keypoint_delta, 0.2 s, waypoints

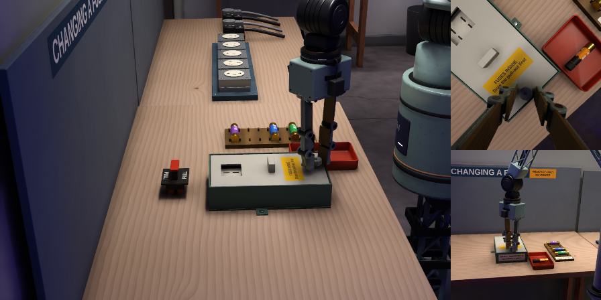R 204 664 1355, 0 100 0, 80 0 60, 40. Camera 756, -1 43 90, 100 2 0

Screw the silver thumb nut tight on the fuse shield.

R500500500516500486484500515
